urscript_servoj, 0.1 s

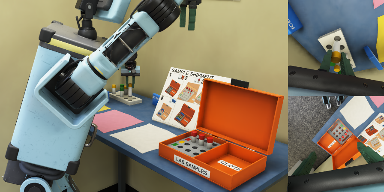R joints 153 9 -89 62 -53 115 -118, 430 -45 534, 0 0 -100, 0 100 0, 110. L joints 84 101 -78 94 79 -74 79, 310 706 117, 3 26 -97, -99 12 0, 24. Torso joints 466. Base. Camera 93 -1263 636, 15 95 -28, 99 -15 2
servoj([2.6621, 0.1557, -1.5517, 1.0870, -0.9208, 2.0068, -2.0519]) # right
rq_move(0) # right
servoj([1.4663, 1.7698, -1.3685, 1.6396, 1.3745, -1.2876, 1.3870]) # left
rq_move(201) # left
set_torso([0.466])
set_base([0.000, 0.000, 0.0000])

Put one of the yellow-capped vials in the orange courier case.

servoj([2.6695, 0.1559, -1.5490, 1.0856, -0.9194, 2.0111, -2.0506]) # right
servoj([1.5036, 1.7940, -1.2915, 1.6729, 1.3862, -1.3977, 1.3734]) # left
rq_move(224) # left
set_torso([0.464])
set_base([0.000, 0.000, -0.0002])
